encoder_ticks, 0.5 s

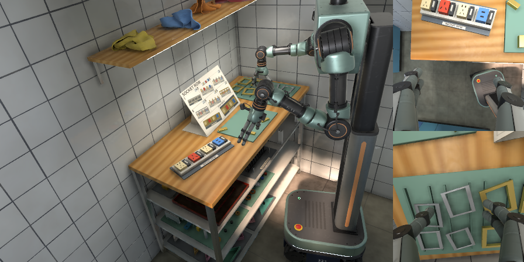R joints 1 39 85 39 -86 20, 417 -478 87, 0 0 -100, 91 -40 0, 90, tips 0 -54 146, 12 53 147, -12 53 147. L joints -12 5 135 5 -105 72, 384 248 217, 29 0 -96, -35 -93 -11, 126, tips 0 75 145, 12 -74 147, -12 -74 147. Torso joints 885. Base. Camera 183 1331 1011, 32 -76 -56, -95 -29 -15
2056,2490,3010,2490,1068,2281,90,0,-54,146,12,53,147,-12,53,147,1911,2108,3583,2103,848,2873,126,0,75,145,12,-74,147,-12,-74,147,885,0,0,2048

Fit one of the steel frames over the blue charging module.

1996,2634,2864,2666,1209,2086,91,0,-55,146,12,54,147,-12,53,147,1912,2108,3582,2102,848,2872,126,0,75,145,12,-74,147,-12,-74,147,885,0,0,2048
